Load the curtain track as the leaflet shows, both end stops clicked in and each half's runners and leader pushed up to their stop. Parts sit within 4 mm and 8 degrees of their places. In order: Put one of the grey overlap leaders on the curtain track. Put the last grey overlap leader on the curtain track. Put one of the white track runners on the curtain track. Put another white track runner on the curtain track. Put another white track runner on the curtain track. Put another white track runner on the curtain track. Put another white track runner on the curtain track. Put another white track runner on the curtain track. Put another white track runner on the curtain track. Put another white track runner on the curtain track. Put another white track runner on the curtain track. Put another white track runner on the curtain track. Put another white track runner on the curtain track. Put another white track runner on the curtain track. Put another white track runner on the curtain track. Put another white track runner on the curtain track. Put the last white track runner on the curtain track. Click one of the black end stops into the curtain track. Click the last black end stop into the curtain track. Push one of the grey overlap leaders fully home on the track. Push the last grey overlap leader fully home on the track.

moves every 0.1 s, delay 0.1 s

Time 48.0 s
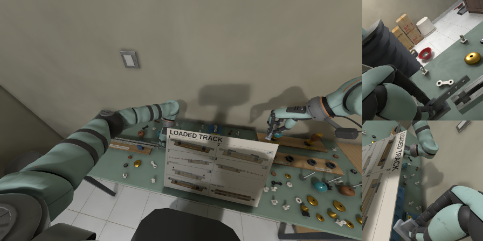C546 R572581316500600500425500566000t513531605i514544606m505538553e627553241 L468639342483599498515505599000t513467604i514454605m505462553e434573317 E511541

L498502500499498498500
L497506500498497496500
L497507500498496496500
L497506500498496496500
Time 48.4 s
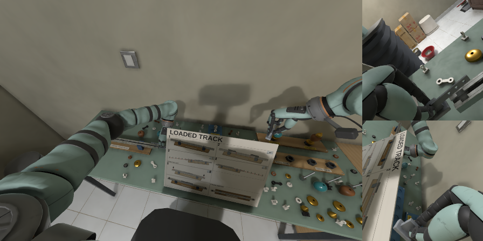C546 R572581316500600500425500566000t513531605i514544606m505538553e627553241 L467641342487599495512506599000t513467604i514454605m505462553e434575317 E511541

L498503500
L499500499
hold
hold
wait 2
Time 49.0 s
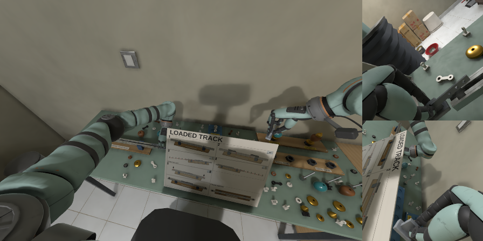C546 R572581316500600500425500566000t513531605i514544606m505538553e627553241 L467643342490599494509507599000t513467604i514454605m505462553e434576316 E511541

L498499499
hold
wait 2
L499498499499502503500
L499498499499505507500t500494498i501507497
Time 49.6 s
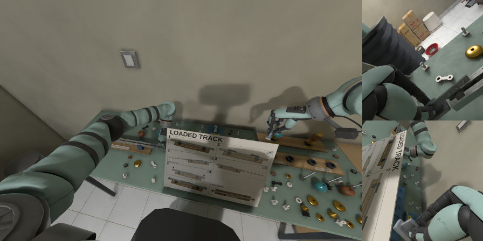C546 R572581316500600500425500566000t513531605i514544606m505538553e627553241 L467643342490599494509507599000t513467604i514454605m505462553e433576316 E511541

L499499499
L498499499
L496499499
L495498499
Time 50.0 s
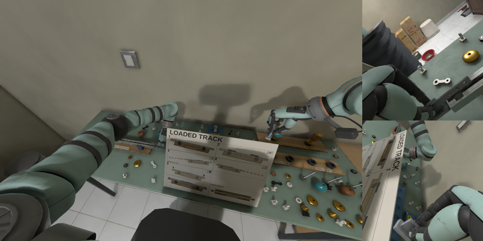C546 R572581316500600500425500566000t513531605i514544606m505538553e627553241 L466643342483598493513509599000t512467604i514454605m505462553e437576316 E511541

L494498500
L494498500
hold
L498498499
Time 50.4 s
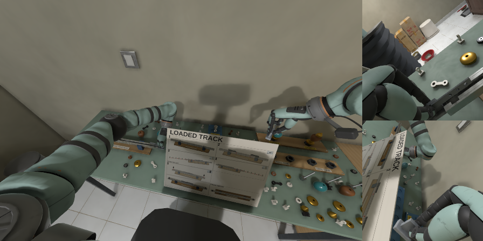C546 R572581316500600500425500566000t513531605i514544606m505538553e627553241 L464643342483598493513509599000t512467604i514454605m505462553e436576316 E511541

hold
hold
L497499499501501501500
L494499500
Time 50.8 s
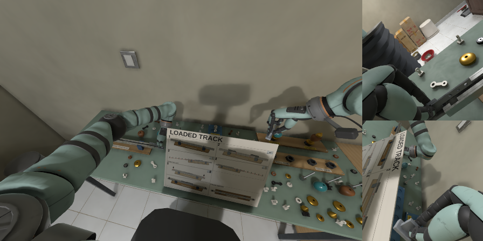C546 R572581316500600500425500566000t513531605i514544606m505538553e627553241 L464643343483598493513509599000t512467604i514454605m505462553e435576316 E511541

L490498501
L486498502
L484498502
L484498502
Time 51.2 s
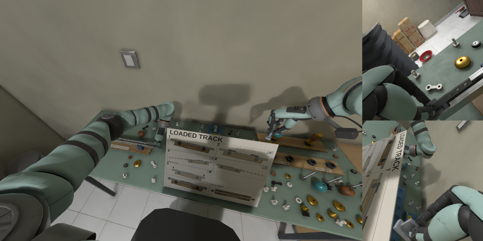C546 R572581316500600500425500566000t513531605i514544606m505538553e627553241 L459643344482598494514508599000t512467604i514454605m505462553e432575316 E511541

L488499501
L492499500
hold
hold
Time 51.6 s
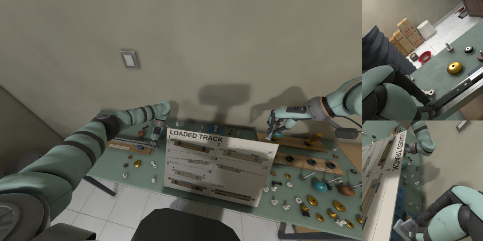C546 R572581316500600500425500566000t513531605i514544606m505538553e627553241 L455643344482598494514509599000t512467604i514454605m505462553e430575316 E511541

hold
Lt501496499i501503499
L499498499t499500500i500501500
Lt500501500i500499500
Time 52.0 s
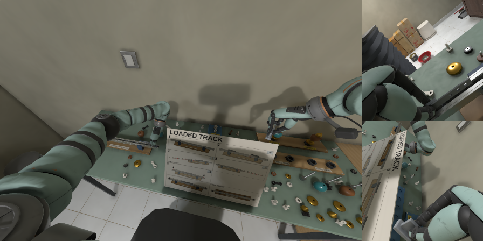C546 R572581316500600500425500566000t513531605i514544606m505538553e627553241 L455643345482598494514509599000t512467604i514454605m505462553e430575316 E511541

Lt500502500i500499500
Rt500510496i501492497 Lt500502500i499498500
Lt500503500i499497500
Lt500509500i499491500m500501504
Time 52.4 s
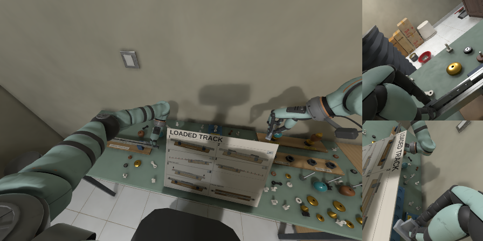C546 R572581316500600500425500566000t513531604i514544606m505538553e627553241 L455643345482598494514509599000t512469604i514452605m505462553e430575316 E511541

Lm500501503
Lt501507500m500501506
Lm500500504
Li500499500m500500504
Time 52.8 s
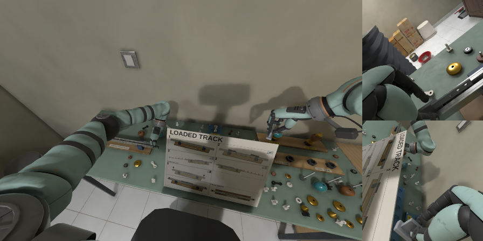C546 R572581316500600500425500566000t512532604i514545606m505538553e627553241 L455643345482598494514509599012t512478604i513443605m506464558e430575316 E511541

Lm500499503
L499495498m500500502
L499488498m500500502
L499484495500499499500
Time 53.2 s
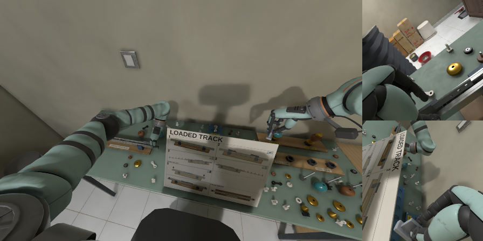C546 R572581316500600500425500566000t512532604i514545606m505538553e627553241 L455641344482598494514509599013t513479604i513443605m506463561e428574316 E511541

L500483489501498499500
Rt502509498i502490497 L501486477502496498500
L501492462502492496500
L501497448502489494500
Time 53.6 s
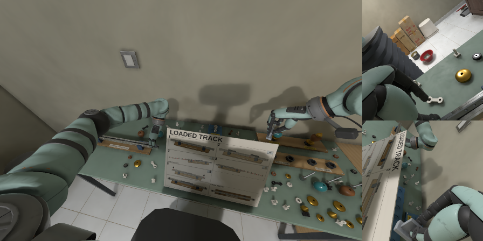C546 R572581316500600500425500566000t512532604i514545606m505538553e627553241 L456636337485599496510506599013t513479604i513443605m506463562e416571314 E511541

L502499439503488493500
L502504438503488493500
L503512444502488493500
L503518456501490494500e478516478
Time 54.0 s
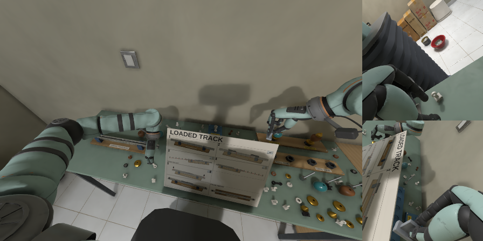C546 R572581316500600500425500566000t512532605i515544606m505538553e628553242 L458637312495600500493500600013t513479604i513443605m506463562e398576304 E511541

L502521470500494496500
L501516483499497497500
L500507493
Rt503510496
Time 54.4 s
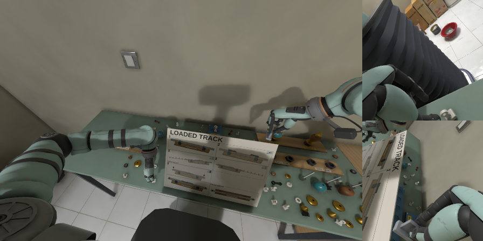C546 R572582317500600500425500566000t512532605i515544606m505538553e627553242 L459645302500600500485500599013t513479604i513443605m506463562e394581299 E511541

hold
hold
L500507500501498500500t500495500i500504500
L500514500501496500500
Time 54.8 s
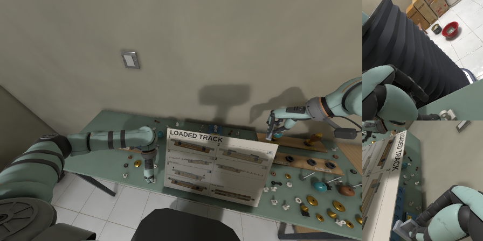C546 R572582317500600500425500566000t513532604i515544606m505538553e627553242 L459646302500600500484500599013t513479604i513443605m506463562e394581299 E511541

L500515500500497500500t500495500i500504500
L500514500500498500500t500496500i500505500
L500511499t500496500
L499506499t500496500i501505500
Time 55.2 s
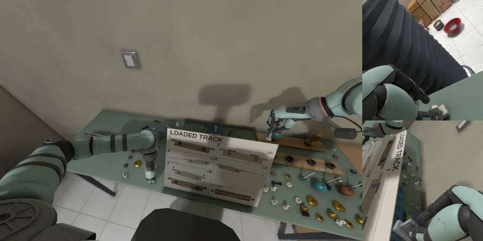C546 R572582317500600500425500566000t513532604i515544606m505538553e627553242 L459653302500600500480500598005t513473604i513448605m506463562e395585297 E511541

L499502499t500496500i501505500
Lt500496500i501505500
L500499499t499496500i500505500
Lt499496500i500505500
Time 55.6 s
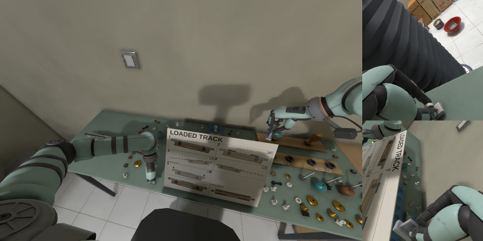C546 R572582317500600500425500566000t513532604i515544606m505538553e627553242 L459654302500600500480500598000t513469605i514453606m506463562e395586297 E511541

Lt500498500i500503500
Lt501496498i501505498
L499498499t501492496i501508496m500500497
L499493499t501491497
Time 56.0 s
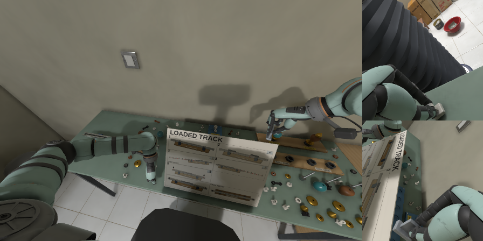C546 R572582317500600500425500566000t513532604i515544606m505538553e627553242 L459654302500600500480500598000t513468605i514456606m506463562e395586297 E511541

L500485499i501508497
L500471499m500500497
L500460500
L499455499
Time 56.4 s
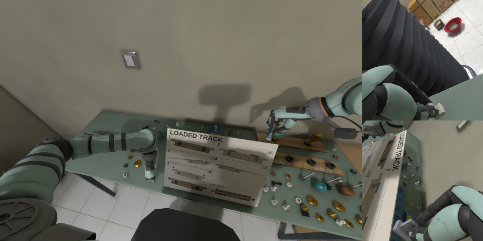C546 R572582317500600500425500566000t513532604i515544606m505538553e627553242 L459645302500600501480499598000t513467604i514456605m506463558e393579299 E511541

L499456499m500500497
L500467499
L500480500
L500490500m500500498
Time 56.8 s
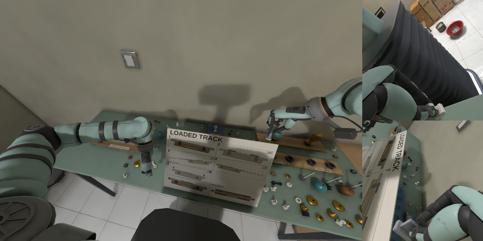C546 R572582317500600500425500566000t513532604i515544606m505538553e627553242 L459629302500600501480499598000t513467604i514456605m506463555e391570301 E511541

hold
hold
L499499499
hold
B500503500
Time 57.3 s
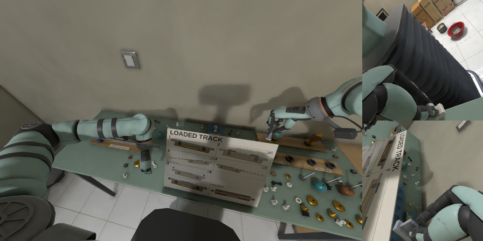C546 R572582317500600500425500566000t513532604i515544606m505538553e627553242 L459628302500600500480500598000t513467604i514456605m506463553e391569301 E511541

B500509500
B500515500
L496500500500500500500 B500521500
Rt504510497 B500526500
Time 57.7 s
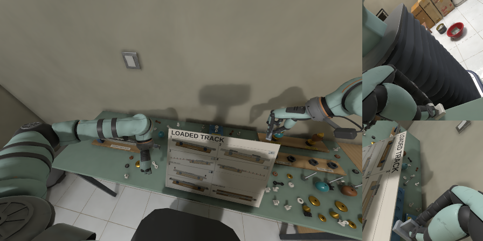C546 R572582317499600500425499566000t513532604i515544606m505538553e626553242 L458628302500600500480500598000t513467604i514456605m506463553e389569301 E511541

B500532500
B500537500
B500543499
B500547499
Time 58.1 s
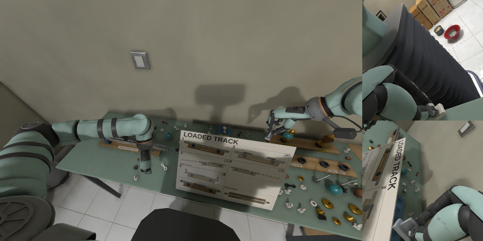C546 R572582317500600500425500566000t515531605i515544606m505538553e624553242 L458628302499600500480500598000t513467604i514456605m506463553e388569302 E511541

L498499499 B500552500
Rt501510497 B500556500
B500560499
B500562499
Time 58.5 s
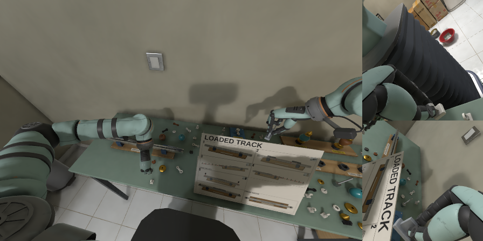C546 R572582317500600500425500566000t515531605i515544606m505538553e624553243 L459628302500600500480500598000t513467604i514456605m506463553e387569302 E511541

B501565500
B501568500
B500570500
B500571499
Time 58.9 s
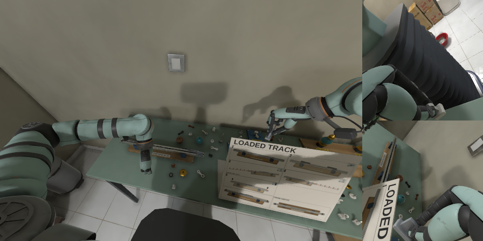C546 R572582317500600500425500566000t514531605i515544606m505538553e627553242 L459628302499600500480500598000t513467604i514456605m506463553e391569301 E511541

B500572499
B500573500
B500573500
B500572499
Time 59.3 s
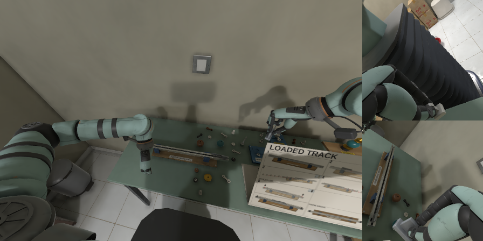C546 R572582317500600500425500566000t514531605i515544606m505538553e624553243 L459628302500600500480500598000t513467604i514456605m506463553e387569302 E511541

Lt502492497i501507497m500499499 B500570499
B500569500
B500567500
B500564499
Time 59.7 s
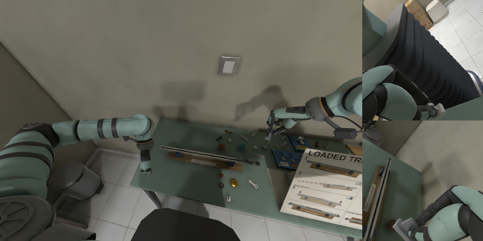C546 R572582317500600500425500566000t514531605i515544606m505538553e628553242 L459628302500600500480500598000t513467604i514456605m506462553e391569301 E511541

B500561499
B500558500
L501498499 B501555500
B501550500
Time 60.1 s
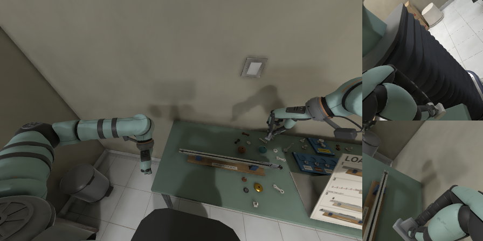C546 R572581317500600500425500566000t514531605i515544606m505538553e625553242 L459628302500600500480500598000t513466604i514456605m506462553e389569302 E511541

B500545499
B500540499
B500535500
B500530500
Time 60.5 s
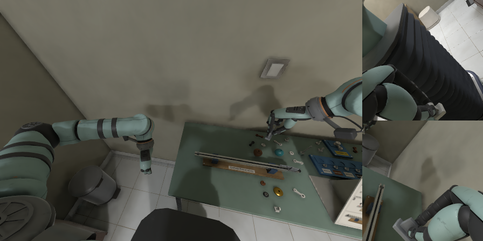C546 R572581317500600500425500566000t514531605i515544606m505538553e628553241 L459628302500600500480500598000t513466604i514456605m506462553e392569301 E511541

B500524500
B500518500
B500512500
hold
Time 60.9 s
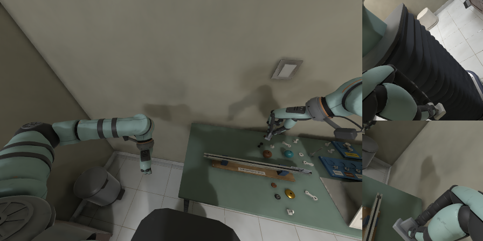C546 R573581317500600500425500566000t514531605i515544606m505538553e629553241 L459628302500600500480500598000t513466604i514456605m506462553e392569301 E511541

hold
hold
hold
hold
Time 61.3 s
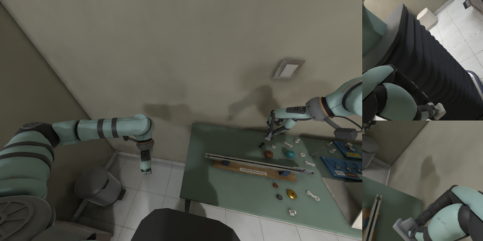C546 R572582317500600500425500566000t514531605i515544606m505538553e627553242 L459628302500600500480500598000t513466604i514456605m506462553e391569301 E511541

hold
R493502501500503499500t500510497
R487508502500507499500
R477516505501513499500
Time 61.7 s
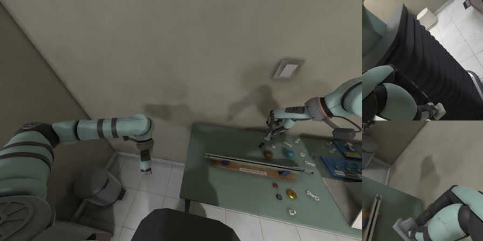C546 R571583317501600500427501568000t514531605i515544606m505538553e627554243 L459628302500600500480500598000t513466604i514456605m506462553e391569301 E511541

R467524508501519497500
R458530511501524497500
R452534513502528497500e475527546
R449535513503529497500e465533551
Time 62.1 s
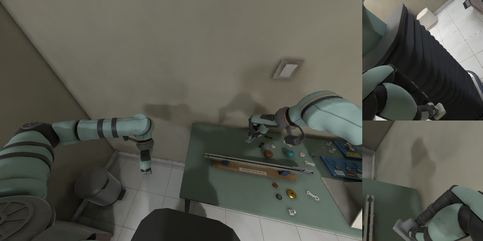C546 R558593321504600499447502585000t513531605i515544606m505538553e623558253 L459628302500600500480500598000t513466604i514456605m506462553e391569301 E511541

R448535513504529497500
R448535513505529497500
R450536513505528496500
R455536511504526497500
